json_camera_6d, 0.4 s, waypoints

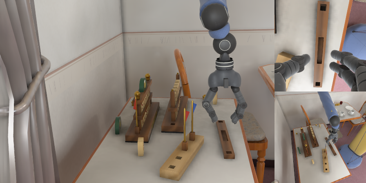R 313 90 1197, 8 95 29, 99 -3 -14, 45, tips 0 -35 177, 15 33 178, -15 33 178. Base. Camera 541, -5 -95 -29
{"arm": {"position": [0.313, 0.090, 1.197], "rotation": [0.127, -0.300, 0.945, 0.989, -0.034, -0.143], "gripper": 0.045, "thumb": [0.000, -0.035, 0.177], "index": [0.015, 0.033, 0.178], "middle": [-0.015, 0.033, 0.178]}, "base": [0.000, 0.000, 0.000]}

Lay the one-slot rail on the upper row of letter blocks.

{"arm": {"position": [0.317, 0.153, 1.216], "rotation": [0.135, -0.300, 0.944, 0.988, -0.033, -0.152], "gripper": 0.045, "thumb": [0.000, -0.035, 0.177], "index": [0.015, 0.033, 0.178], "middle": [-0.015, 0.033, 0.178]}, "base": [0.000, 0.000, 0.000]}
